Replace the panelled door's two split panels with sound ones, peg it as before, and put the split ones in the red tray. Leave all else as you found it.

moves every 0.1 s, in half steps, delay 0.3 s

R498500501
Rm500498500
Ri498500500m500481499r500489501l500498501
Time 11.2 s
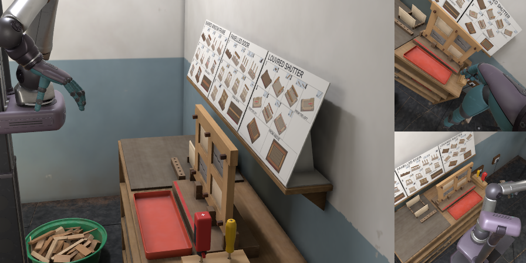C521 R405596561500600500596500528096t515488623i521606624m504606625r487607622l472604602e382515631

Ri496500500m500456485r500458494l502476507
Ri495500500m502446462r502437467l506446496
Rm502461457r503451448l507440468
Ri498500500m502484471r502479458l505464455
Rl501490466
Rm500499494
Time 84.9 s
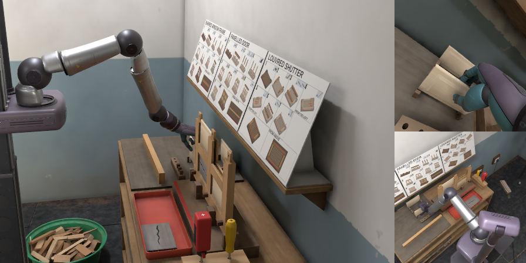C521 R499686719523597505595477522010t516536624i521561624m503560623r490540566l479540559e437567672

R479402407495504507500
R477404399495504507500
R476406397495504507500
R476406397495504507500
R477406396495504507500
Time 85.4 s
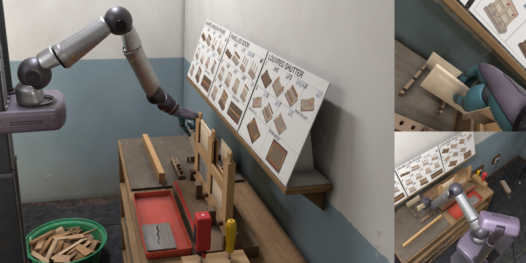C521 R496667706520598503596480521009t516536624i521561624m503560623r490540566l479540559e428546665

R477406396494504508500
R480408396495504507500
R485410392495504507500
R494414387495502504500
R502418385495502504500
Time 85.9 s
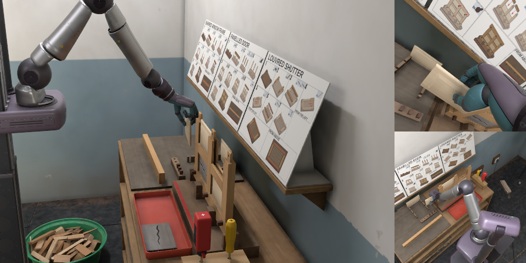C521 R491646683515599498597485519009t516536624i521561624m503560623r490540566l479540559e412528656

R511422383
R518426382496500501500
R527432380497498500500
R531438379496498498500
R537440377497498497500e486502441
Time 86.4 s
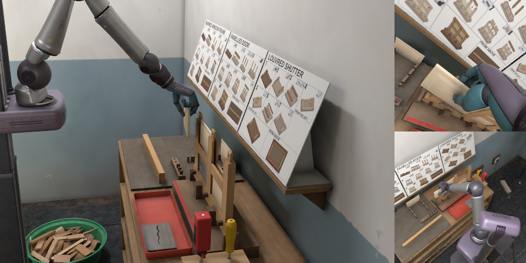C521 R493631662513599496598488518009t516536624i521561624m503560623r490540566l479540559e399519647

R538442378497496497500e490506445
R541442378e497510447
R540442380499496496500e500512450
R540440380e504514452
R540442380499496496500e510518453
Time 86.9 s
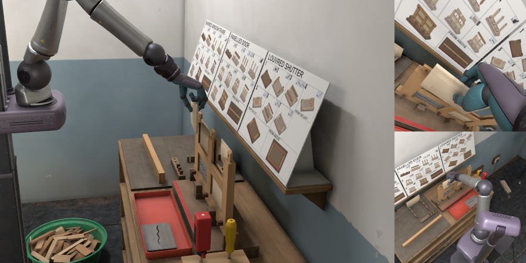C521 R500619637514599494597487521009t516536624i521561624m503560623r490540566l479540559e395520635

R544450379499496496500
R547460379499494496500
R552478382500492494500
R556496392502490496500
R548514417
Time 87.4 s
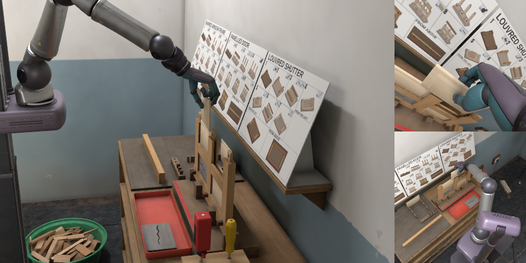C521 R510608611517598494596485523009t516536624i521561624m503560623r490540566l479540559e398524625

R538524446503496497500
R521520475500498497500
hold
hold
hold
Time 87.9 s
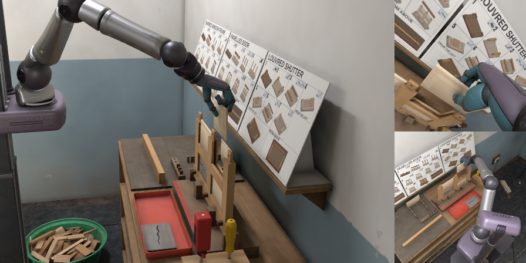C521 R520611595519598496594483528009t516536624i521561624m503560623r490540566l479540559e406535614

R498498501
hold
hold
R497502503500498506500
R498506504499496508500
R498512504
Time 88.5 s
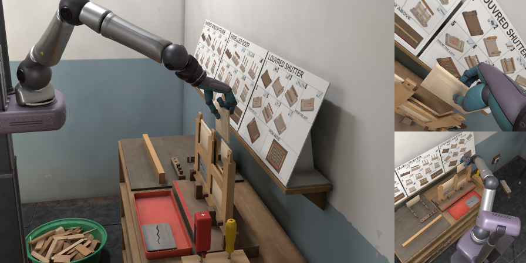C521 R520611595520598496594482528009t516536624i521561624m503560623r490540566l479540559e407535614

R497514503
R495512504
R495508507500498500500
R497504505501498502500
R497504503503500500500
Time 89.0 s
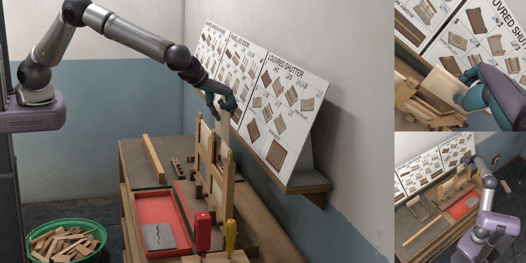C521 R520614595516599496594486530009t516536624i521561624m503560623r490540566l479540559e408537614

R497508497506500500500
R498514494508500501500
R499518493510500502500
R499522493510500502500
R499524496507500502500
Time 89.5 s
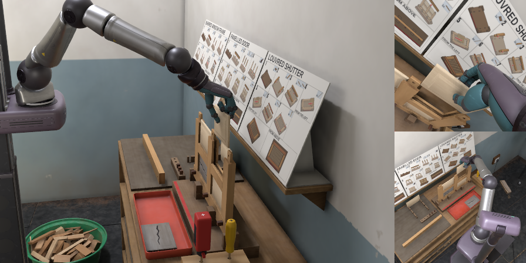C521 R520616595515599499594486530009t516536624i521561624m503560623r490540566l479540559e409538613

R497524497
R497524500
R497524500
R498516501
hold
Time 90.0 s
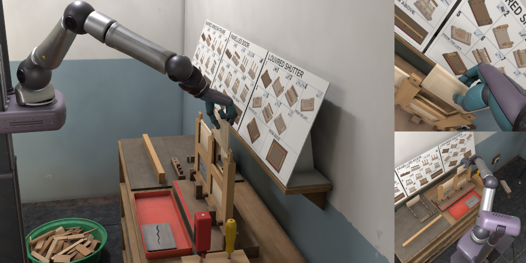C521 R521620594514599503595486529009t516536624i521561624m503560623r490540566l479540559e411542610

R497500503
hold
hold
hold
hold
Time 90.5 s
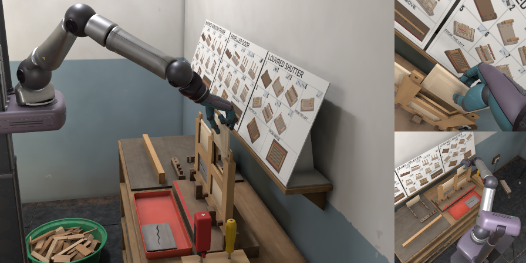C521 R521623594514599503595486529009t516536624i521561624m503560623r490540566l479540559e411543609

hold
R495496504
hold
R495496504
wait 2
R497516503
R497536503
R498560501
R497572500
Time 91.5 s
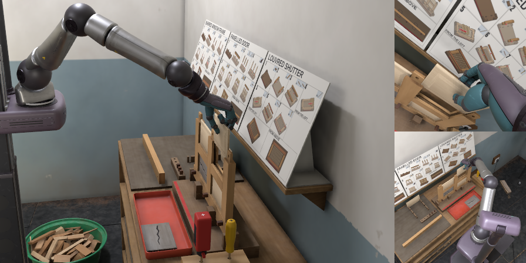C521 R520625595514599503594486529009t516536624i521561624m503560623r490540566l479540559e411543609

R497572500
R497566500
R497550503
R497536503
R497526503
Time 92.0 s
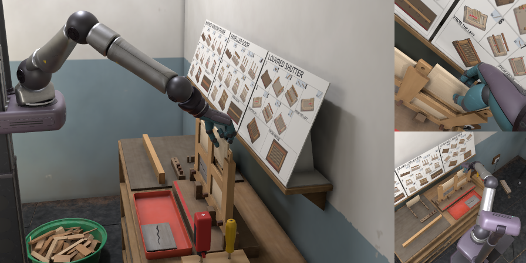C521 R521639594514599503595486529009t516536624i521561624m503560623r490540566l479540559e414549605

R498520501
R498514501
hold
hold
hold
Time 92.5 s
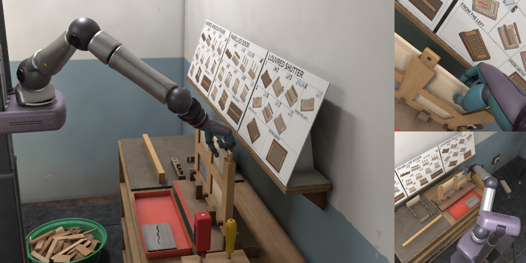C521 R521645594514599503595486529009t516536624i521561624m503560623r490540566l479540559e415553603

Rt501511496i500495498m500495498
Rt500504499i500498500m500498500
Rt500499500i500501500m500501500
Rt500497500i500503500m500503500
Rt500495500i500505500m500505500
Rt499486500i501511501m501511501
Rt499488500i501508501m502508502
Ri501504500m502505501
Rt500498500i501500500m502501501
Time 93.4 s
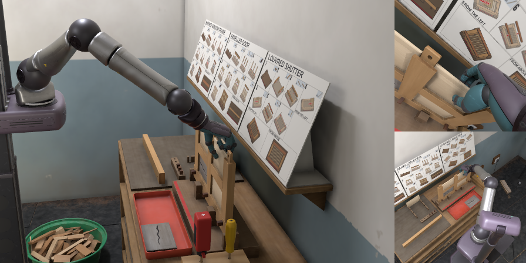C521 R521645594514599503595486529024t516529624i522568625m503567624r490540566l479540559e415553603

hold
hold
R497496503
R497492503
R497478503
R497458503
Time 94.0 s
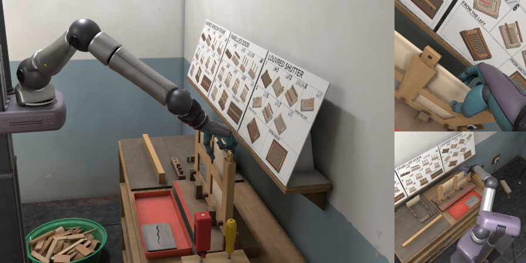C521 R521645594514599503595486529036t515521624i523572625m506572625r490540566l479540559e415553603

R495430507m500501500
R491412518
R480416548502502499500
R471434583502504496500
R464462609503506495500
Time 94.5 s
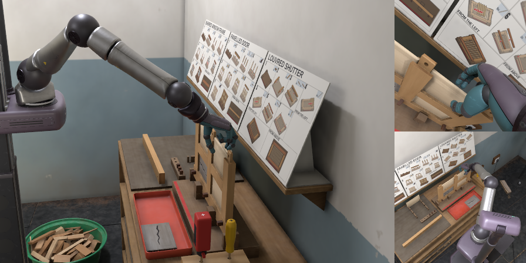C521 R520635595514599503595486529036t515521624i523572625m506572625r490540566l479540559e413548606

R463482623502506493500
R463498629502506493500
R464504630504504492500
R468512627504504492500
R472518616504504492500
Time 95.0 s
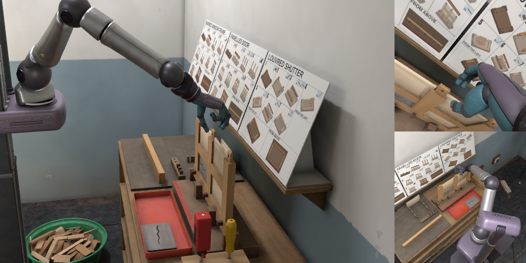C521 R514627616518598504595481526036t515521624i523572625m506573625r490540566l479540559e405535613

R481522595
R486520570502502496500
R492512541
R496506520
hold
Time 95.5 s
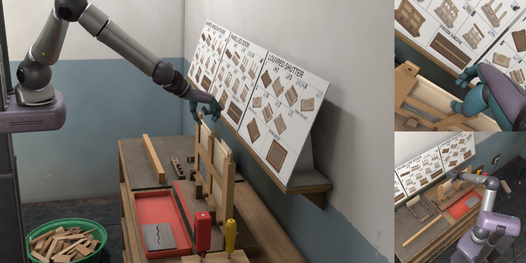C521 R510631639523597505594476523036t515521624i523572625m506573625r490540566l479540559e404533614

hold
hold
R497498500
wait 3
R499500498
hold
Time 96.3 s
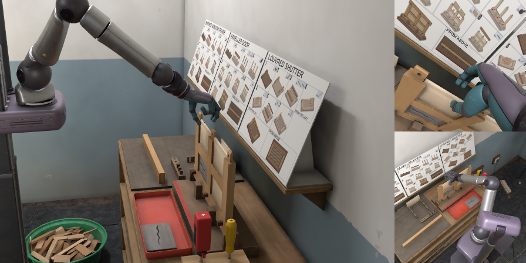C521 R510632641523597506594476522036t515521624i523572625m506573625r490540566l479540559e404534614

hold
R497498500
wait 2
R497514500t500502500m500499500
R497532500t501508499i500497500m500496499r500500498l500500499
R497548500t500502500i501500500m500499500r500500499l500499500
R498554501t500507499i500496500m500496499r500500498l500500499
R498552501t500501500i500499500m500499500r500500501l500500501
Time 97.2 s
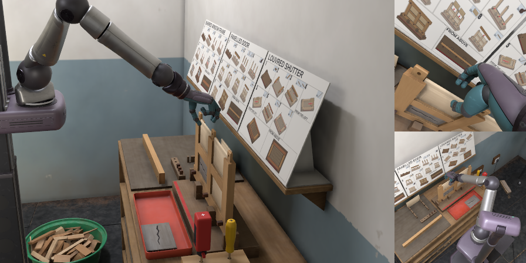C521 R510634641523597506594476522032t515524624i523571625m506571625r490540566l479540559e405535612

R498546501t500507498i499496499m500496499r500500499l500500499
R497530500t500500501i500499500m500499500r500500501l500500501
Rt500505499i500497499m500497499r500500499l500500499
R497504500t500495501i500501501m500501501r500500501l500500501
hold
